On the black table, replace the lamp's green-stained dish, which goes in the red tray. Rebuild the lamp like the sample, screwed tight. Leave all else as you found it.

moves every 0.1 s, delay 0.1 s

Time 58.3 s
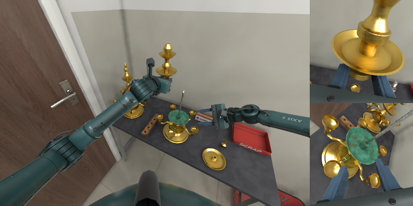C541 R558613353429552547493428569050e632554267 L513569374542526587590500456037e433587287

R485482507501513515500 L486496503501498500500
R486483507500514514500 L495497501
R488484507499514513500
R489487507499514513500
R490489506498514513500
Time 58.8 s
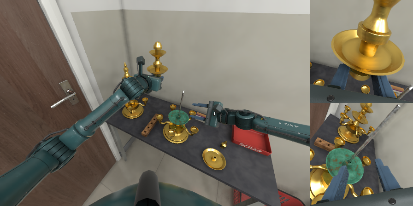C541 R551605357432534565529431567050e632560265 L508569375540527588591500459037e431587287

R492492505496515512500
R494493505495515511500
R495496505494515511500
R495499504493515510500 L500497499501500499500
R496501502492515509500
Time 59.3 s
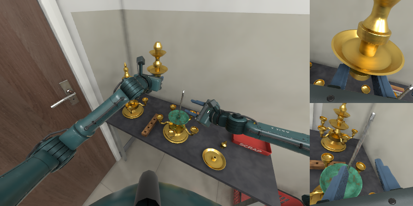C541 R547602360445528579560447560050e629566266 L508569375540527588591500459037e431587287

R496504500491514508500
R497506499490514508500
R497509499489514508500
R497511497488513507500
R497513495487512506500
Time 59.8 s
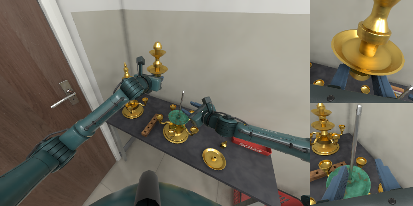C541 R545604360461535585579466551050e627569269 L508569375540526588591500459037e431587287

R497514493486512505500
R496515492485511505500
R496516491484510505500
R496517491484510505500
R496517490484510504500
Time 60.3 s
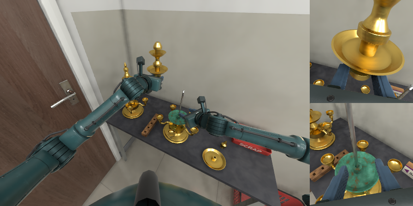C541 R543613356475556579592488538050e621573275 L508569375540526588591500459037e431587287

R496515490485508503500
R496512491488506503500
R498507494493504502500
hold
R500500499
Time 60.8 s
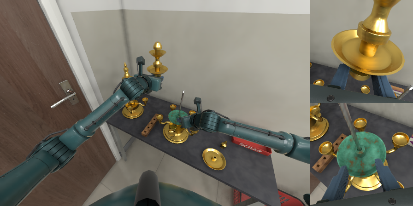C541 R542620352480570568596500528050e619574277 L508569375540526588591500459037e431587287

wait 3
L500497498
hold
hold
L500497499
hold
hold
R498504510500500500492
R495508520
R493511525e485504515
